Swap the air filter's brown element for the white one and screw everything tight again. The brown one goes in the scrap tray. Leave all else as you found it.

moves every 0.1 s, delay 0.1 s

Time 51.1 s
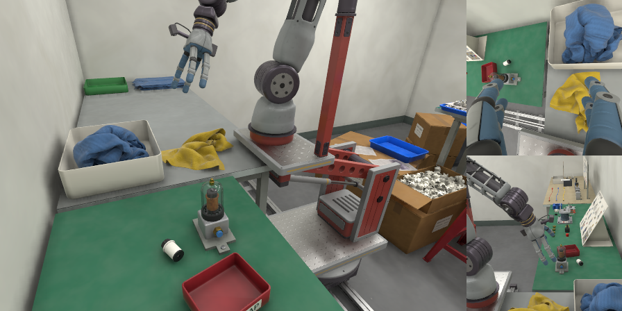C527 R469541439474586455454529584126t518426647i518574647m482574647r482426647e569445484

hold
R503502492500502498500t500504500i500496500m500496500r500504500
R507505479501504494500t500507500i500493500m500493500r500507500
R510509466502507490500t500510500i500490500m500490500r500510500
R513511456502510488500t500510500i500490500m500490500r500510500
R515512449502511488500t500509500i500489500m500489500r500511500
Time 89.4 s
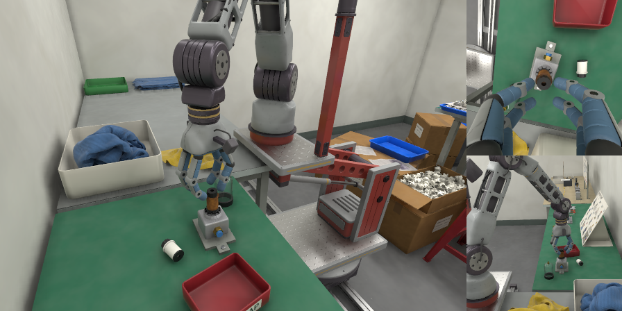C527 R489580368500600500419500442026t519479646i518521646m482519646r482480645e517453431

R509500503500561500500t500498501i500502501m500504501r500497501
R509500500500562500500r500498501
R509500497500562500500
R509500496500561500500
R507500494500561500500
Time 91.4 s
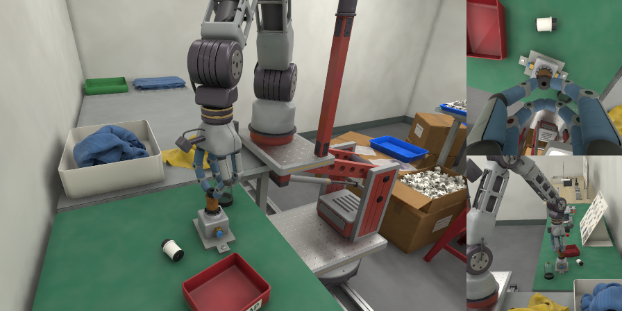C527 R495580368500600500421500561016t519484646i518516646m482506642r482495642e520452432

R491499503500439500500t500520491i500471486m500482491r500517491
R491499501500439500500t500519491i500473487m500483491
R490499498500438500500t500519492m500484492r500516492
R491499496500438500500t500518492i500474488m500485492r500515492
R492499495500438500500i500475488
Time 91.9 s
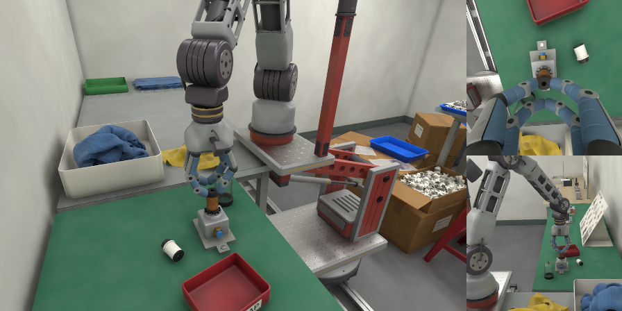C527 R490580369500600500416500445016t519484646i518516646m482506642r482495642e518453432

R493499493500439499500t500517493i500476489m500486493r500514493
R495499491500439499500m500487493
R498500491499438500500i500477490m500487494r500513493
R500499490499438500500m500488494
R502499491500438500500t500516493i500478490r500512494
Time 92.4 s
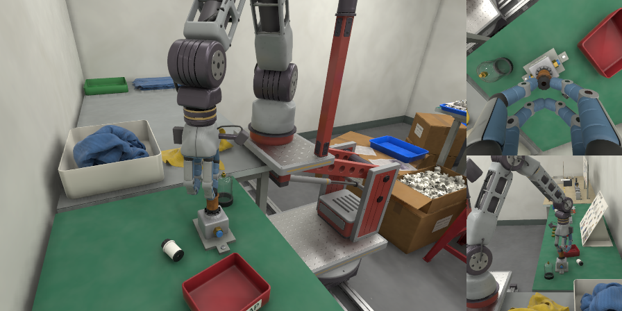C527 R488580364500600500513500401016t519484646i518516646m482506643r482495643e516454429

R503500491500439500500i500479491m500489495
R505499492500439499500t500515494m500490495r500510495
R507499493500438499500i500480491
R509500495500438500500t499514494
R509499498500439500500i500481492m500491496r500509496
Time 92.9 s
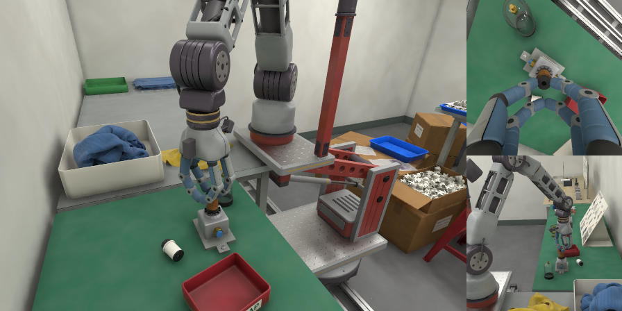C527 R490580361500600500591500459016t519484646i518516646m482506643r482495643e517455427

R509499500500439500500
R509500502500438500500t500513495i500482493m500492496
R509499503500438500500t500506498i500491497m500496498r500504498
R508499505500439500500t501500500i500499500m500499500r500501500
R505500505500454500500t500499500i500501500m500501500r500499500
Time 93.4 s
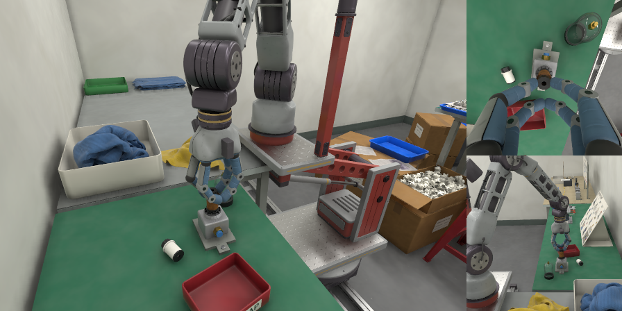C527 R495580362500600500569500572018t519483647i518517647m482507643r482494643e520454428

R502500503500478500500
Rt500499499i500501499m500501499r500499499
Rt500499500m500501500r500499500
Rt500495500i500504500m500506501r500494501
Ri500504500m500510502r500489502
Rt500497500m500511502r500488502
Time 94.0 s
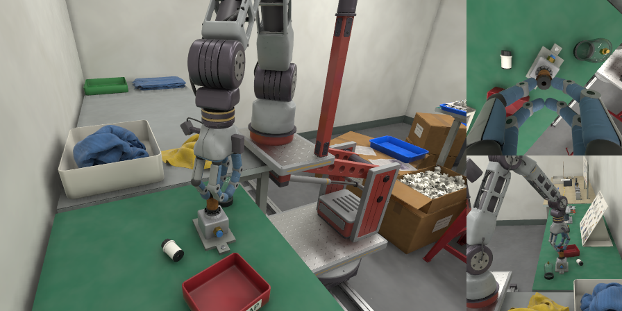C527 R496580362500600500554500584025t519479646i518520646m482511644r482491644e520454429

Ri500501500m500509502r500491502
R499500498500515500500r500494502
R496500495500540500500m500503501
R493501495500556500500
R491501496500561500500m500501501
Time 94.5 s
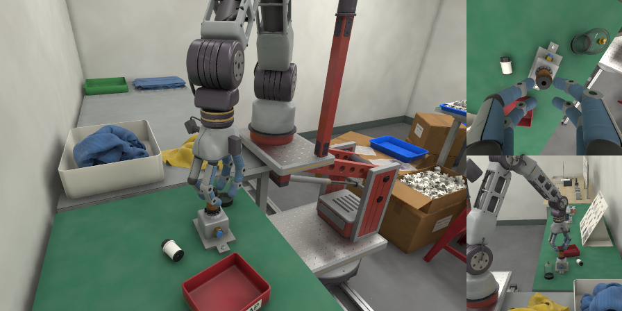C527 R495580361500600500581500559029t519477646i518522646m482521646r482479646e519454428

R491500498500561500500r500499500
R491500499500561500500
R491500502500562500500
R491500504500562500500
R492500507500561500500
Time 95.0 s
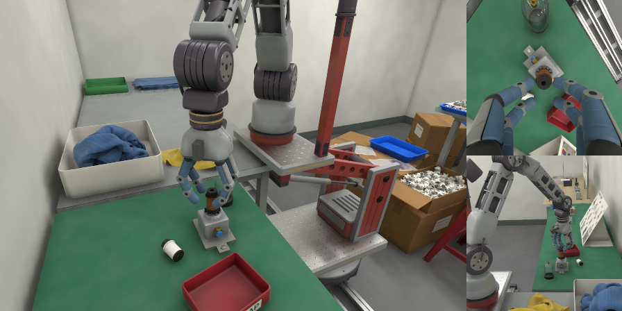C527 R490580361500600500588500452029t519477646i518522646m482522647r482478647e517455427

R494500508500561500500
R497500509500561500500
R498500509500562500500
R500500509500562500500
R502500509500561500500
